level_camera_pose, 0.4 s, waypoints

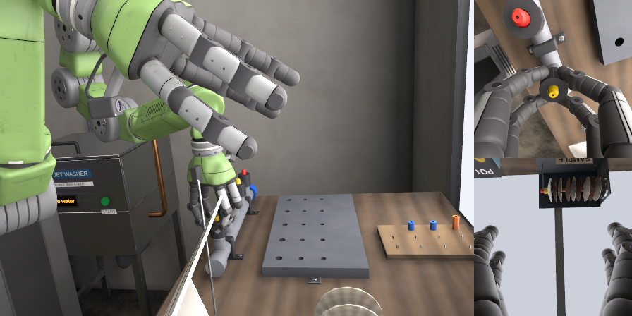R 20 41 315, 80 57 -17, 20 0 98, 126, tips 18 -74 147, 18 74 147, -18 74 147, -18 -74 147. L -75 330 731, 0 100 1, 84 0 -55, 8, tips 20 12 145, 18 -13 145, -18 -10 145, -18 11 145. Base. Camera 409, -3 26 97, 99 10 0
R505510329580557483520500598126t500500500i500500500m500500500r500500500 L481583433500600501584500445008t500500500i500500500m500500500r500500500 B500500500

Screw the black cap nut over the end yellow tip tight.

L481583433500600500508500400000t498489495i500519491m501516492r501483492
